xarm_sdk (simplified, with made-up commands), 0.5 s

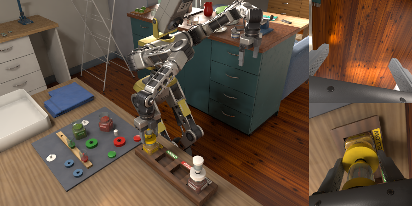R 361 -416 113, 0 0 -100, 5 100 0, 59. L 475 141 331, 0 0 -100, 0 100 0, 110. Base. Camera 1089 -933 894, -66 51 -56, 65 76 -8
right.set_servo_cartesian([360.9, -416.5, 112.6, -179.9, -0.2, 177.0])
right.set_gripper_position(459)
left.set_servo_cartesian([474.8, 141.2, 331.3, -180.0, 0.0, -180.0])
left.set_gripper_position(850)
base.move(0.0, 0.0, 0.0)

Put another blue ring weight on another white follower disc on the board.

right.set_servo_cartesian([360.9, -416.8, 113.7, -179.9, -0.2, 176.5])
right.set_gripper_position(559)
left.set_servo_cartesian([474.8, 140.9, 331.5, -180.0, 0.0, -180.0])
base.move(-0.2, -0.1, 0.0)
